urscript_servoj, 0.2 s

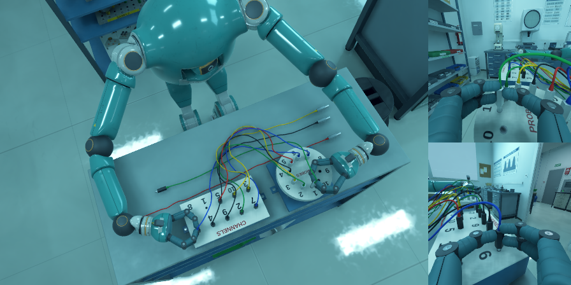R joints 71 59 -21 64 140 -58 6, 706 -226 85, 43 90 -8, 90 -43 10, 5, tips 0 -12 130, 12 8 130, -12 11 131. L joints 94 48 -32 34 141 -82 1, 717 158 118, 15 -99 -9, -99 -14 -6, 4, tips 0 12 130, 12 -7 130, -12 -11 132. Torso joints 333. Base. Camera 863 -158 1121, -37 8 -93, 37 93 -7
servoj([1.2471, 1.0236, -0.3704, 1.1108, 2.4408, -1.0036, 0.0995]) # right
rq_move(246) # right
set_thumb([0.000, -0.012, 0.130]) # right
set_index([0.012, 0.008, 0.130]) # right
set_middle([-0.012, 0.011, 0.131]) # right
servoj([1.6445, 0.8296, -0.5587, 0.5979, 2.4567, -1.4240, 0.0206]) # left
rq_move(247) # left
set_thumb([0.000, 0.012, 0.130]) # left
set_index([0.012, -0.007, 0.130]) # left
set_middle([-0.012, -0.011, 0.132]) # left
set_torso([0.333])
set_base([0.000, 0.000, 0.0000])

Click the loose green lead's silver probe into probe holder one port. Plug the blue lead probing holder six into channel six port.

servoj([1.2435, 1.0142, -0.3695, 1.0991, 2.4381, -1.0086, 0.0881]) # right
rq_move(255) # right
set_thumb([0.000, -0.004, 0.124]) # right
set_index([0.012, 0.003, 0.127]) # right
set_middle([-0.012, 0.003, 0.127]) # right
servoj([1.6402, 0.8198, -0.5565, 0.5754, 2.4530, -1.4347, 0.0024]) # left
rq_move(255) # left
set_thumb([0.000, 0.000, 0.122]) # left
set_index([0.012, 0.001, 0.125]) # left
set_middle([-0.012, 0.000, 0.126]) # left
set_base([0.000, 0.000, -0.0003])
